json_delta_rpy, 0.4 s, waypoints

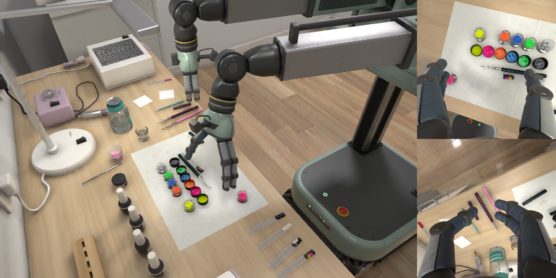R 675 -281 77, 0 0 -100, 37 93 1, 29, tips 0 -24 145, 12 22 147, -12 22 147. L 769 -12 56, 39 20 -90, 23 -97 -12, 126, tips 0 75 145, 12 -74 147, -12 -74 147. Camera 969 418 602, -31 -65 -69, -88 48 -6

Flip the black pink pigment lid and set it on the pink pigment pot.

{"right": {"position": {"x": 0.1, "y": -0.1, "z": -0.2}, "thumb": {"thumb_x": 0.0, "thumb_y": -0.3, "thumb_z": 0.1}, "index": {"index_x": 0.0, "index_y": 0.4, "index_z": 0.1}, "middle": {"middle_x": 0.0, "middle_y": 0.4, "middle_z": 0.1}}, "left": {"position": {"x": 1.2, "y": -16.3, "z": -23.9}, "rotation": {"roll": 0.1, "pitch": -0.6, "yaw": 0.6}}}
